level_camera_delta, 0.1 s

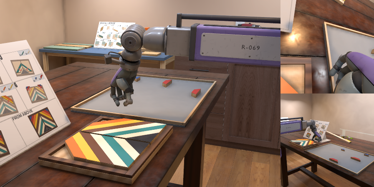R -54 333 1041, 15 96 -25, -48 29 83, 22, tips 16 19 106, 17 77 106, 6 36 86, -8 31 75, -18 31 69. Base. Camera 392, 0 27 96, 100 -1 0

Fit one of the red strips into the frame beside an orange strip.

R533500558502489501501t501500500i500500500m500500501r500500502l501501502 B500500500
